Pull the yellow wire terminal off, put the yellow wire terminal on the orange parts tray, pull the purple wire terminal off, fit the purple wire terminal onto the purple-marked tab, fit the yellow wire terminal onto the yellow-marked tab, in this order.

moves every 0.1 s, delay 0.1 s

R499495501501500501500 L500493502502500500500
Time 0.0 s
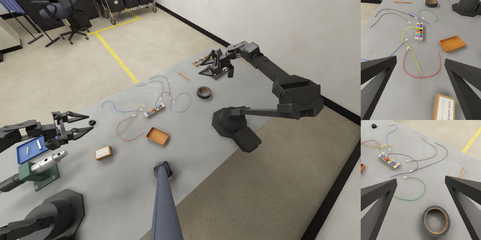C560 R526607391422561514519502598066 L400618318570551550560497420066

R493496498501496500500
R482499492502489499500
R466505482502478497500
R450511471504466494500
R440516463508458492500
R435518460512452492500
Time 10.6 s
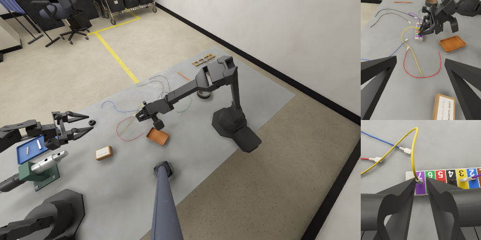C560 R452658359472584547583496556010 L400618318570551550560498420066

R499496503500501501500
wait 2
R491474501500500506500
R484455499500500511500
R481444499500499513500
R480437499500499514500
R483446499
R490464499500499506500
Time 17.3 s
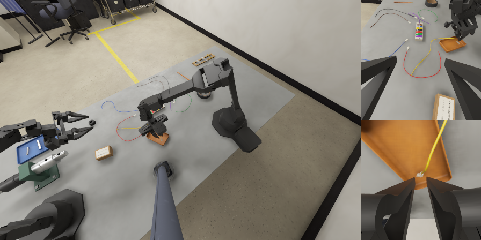C560 R475653316526591468577500563016 L400618318570551550560498420066

R493461541531506528500
R492472556532508527500
R490479568533509526500
R489487574532508524500
R487494576531506522500
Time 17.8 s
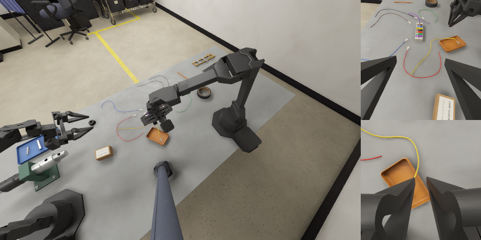C560 R473644334493599510583500555016 L400618318570551550560498420066

R487506577529503519500
R487516573527500516500
R490520557521497512500
R493521538515495507500
R495514520
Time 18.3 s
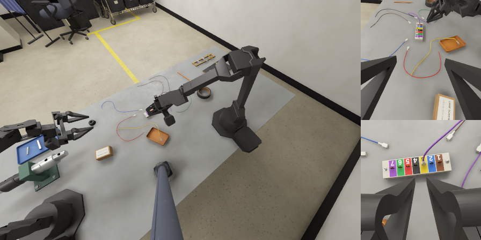C560 R469651361474586544586499552016 L400618318570551550560498420066

R496507509505496502500
hold
hold
hold
R499497502
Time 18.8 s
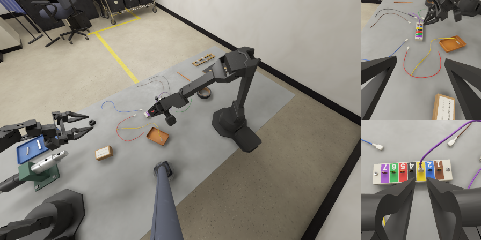C560 R468654364471583548583497556016 L400618318570551550560498420066

R498497503
R492497507500500502500
R486498512500500503500
R483500516
R482501517
R486501513
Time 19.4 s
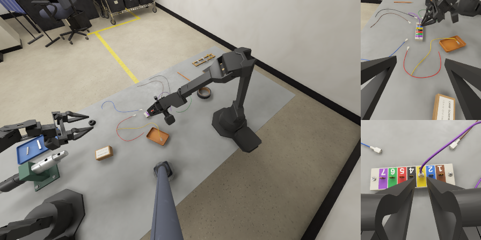C560 R466656367471583548583497555016 L400618318570551550560498420066

R489499508
R491496505
hold
hold
hold
R494492503501499503484
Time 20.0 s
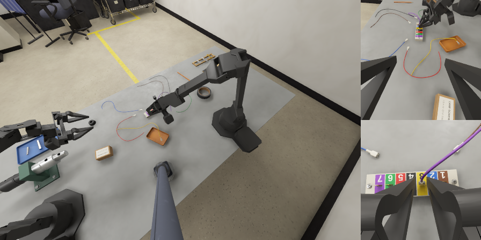C560 R464658369471583548583497556016 L400618318570551550560498420066

hold
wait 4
R489477501501500507500
R485463501501500511500
R483454501501499512500
R481448501501499512500
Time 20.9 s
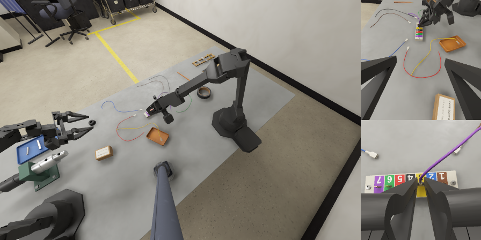C560 R464658370471583548583498555009 L400618318570551550560498420066

R481446500
R481447500501499510500
R485460499501498507500
R492476497500499502500
R494479496499499501500
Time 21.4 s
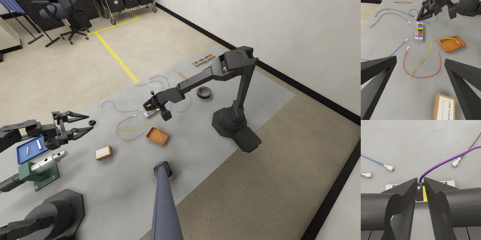C560 R461649370466581548583502556009 L400618318570551550560498420066

R493479496499499501500
R493479495499498501500
R493479495499498501500
hold
hold
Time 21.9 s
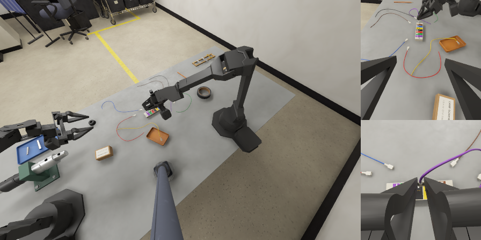C560 R461647369470583546582498557009 L400618318570551550560498420066

hold
R493483498500499504500
hold
R493483498
R492484497
R487488493501500504500
R480493487502501505500
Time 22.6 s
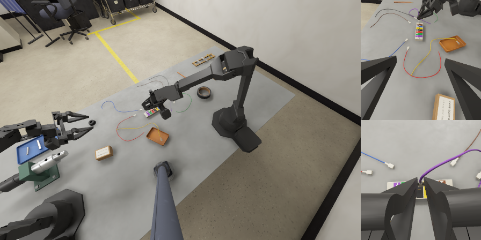C560 R461647369470584546582498557009 L400618318570551550560498420066

R470501478503501505500
R464508472504501505500
R467510476504500505500
R475509484
R484505493
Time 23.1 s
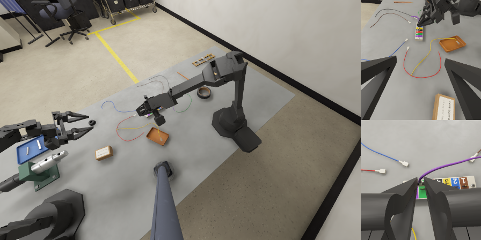C560 R453650362469581549584499555009 L400618318570551550560498420066

R488500498
hold
hold
R493491498500500504500
hold
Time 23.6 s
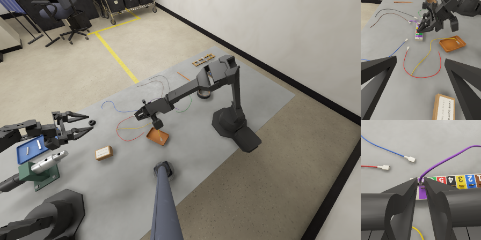C560 R450654360469581550584498555009 L400618318570551550560498420066

hold
R497490498
R500491498500499503500
R502497498500499502500
R502503497500499501500
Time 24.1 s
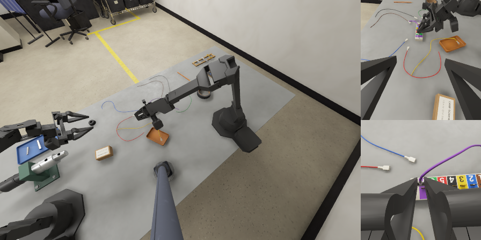C560 R451655360468580550584499555009 L400618318570551550560498420066

R500502497
R499500497
hold
hold
R502504498499500500500
R505511498499501498500
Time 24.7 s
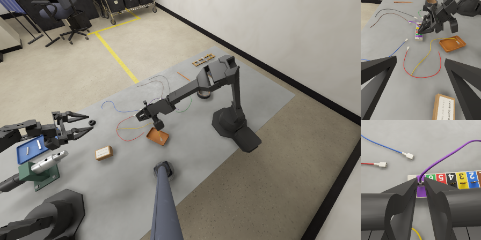C560 R451656360468580550583499555009 L400617318570551550560498420066

R510521498499502496500
R514530498498502493500
R516533498
R517535498498502492500
R517533498
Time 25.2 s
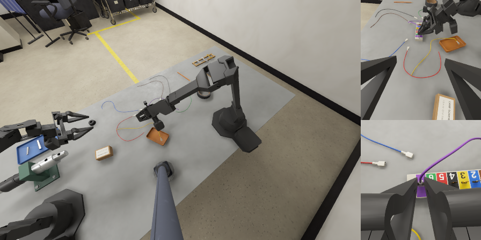C560 R451658360468580550584499555009 L400617318570551550560498420066

hold
R517534498
R516530498498502493500
R507512499499501498500
R498491499499500503500
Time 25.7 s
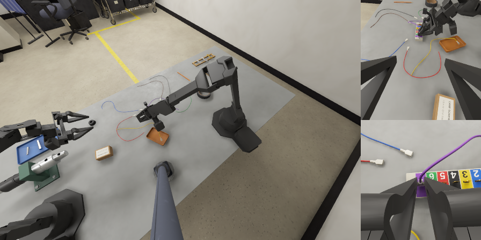C560 R451659360468580550583499555009 L400617318570551550560498420066

R492479500500500506500
R488469500500500508500
R487467501
R486467501500500509500
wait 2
R491477501500500506500
R494485502500500504510
R495487502500500504505
hold
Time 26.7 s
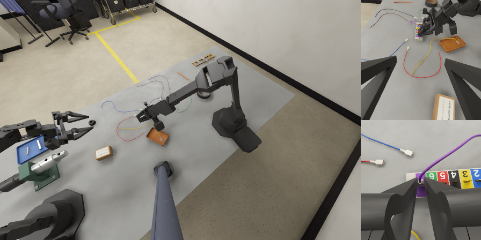C560 R451659360468580550584500555012 L400617318570551550560498420066

hold
hold
hold
R502477495499500504500
R508465486496500504500
R513448470491502505500
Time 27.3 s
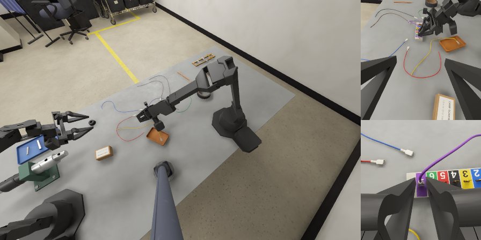C560 R452658360467580550584501555014 L400617318570551550560498420066

R517438455485504504500
R523443442477506500500
R528455436471507494508
R529473433467508487500
R528490432464507481500
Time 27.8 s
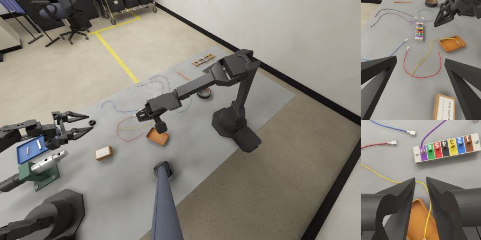C560 R462644342475592530588508547020 L400617318570551550560498420066

R524501435462506478500
R518509443463505477500
R510513460469506479500
R503512476476506484500
R498508488484505490500
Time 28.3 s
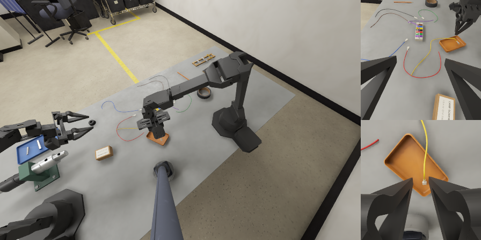C560 R472649320508599486593498537022 L400617318570551550560498420066

R496503493
R495498496495501499500
hold
hold
hold
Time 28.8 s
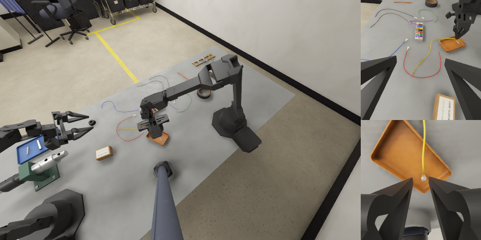C560 R473652318516596475593493535022 L400617318570551550560498420066

R499493497499498504500
R503496495498496505500
R507505493498495504500
R507511492499495503500
R504511492
R502509492
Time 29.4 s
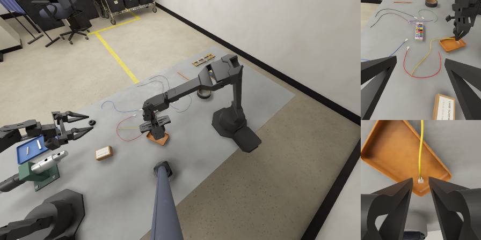C560 R475656317516596475592495539022 L400617318570551550560498420066

R501507494
R500504495499499501500
hold
hold
hold
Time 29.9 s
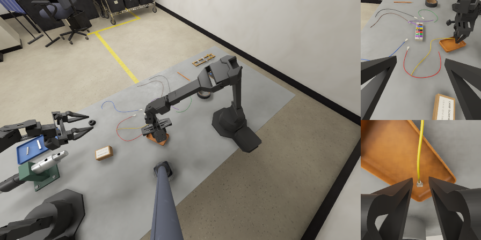C560 R475659315515596475592496540022 L400617318570551550560498420066

hold
R499497497499499501478
hold
hold
hold
hold
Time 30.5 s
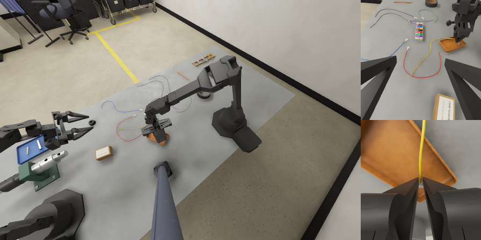C560 R476660315516596475592496540004 L400617318570551550560498420066

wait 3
R498482500502499506500
R497468503506499511500
R495451513514498519500
R491440523521497525500
R489443538528498527500
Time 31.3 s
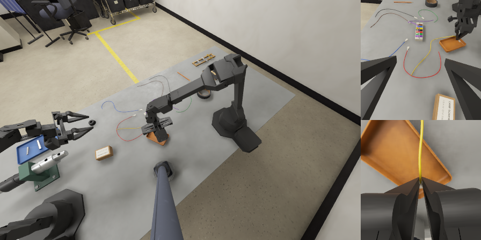C560 R475655317509598481592499540003 L400617318570551550560498420066

R486452552532500527500
R484464565534502525500
R482475573534503522500
R483488577532502518500
R484500579531501514500
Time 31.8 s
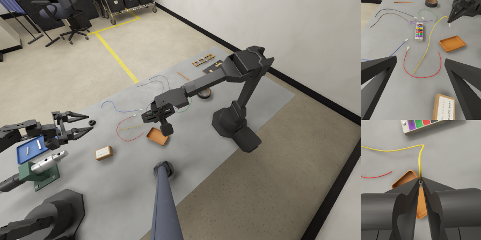C560 R471641337479595523590510542003 L400617318570551550560498420066

R488509579531498511500
R490519572530494507500
R492524553524491503500
R493523533517490500500
R494516515510492499500
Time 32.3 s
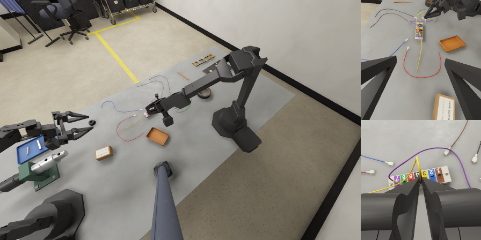C560 R466647366466575557588504547003 L400617318570551550560498420066

R495508505506494499500
hold
hold
hold
hold
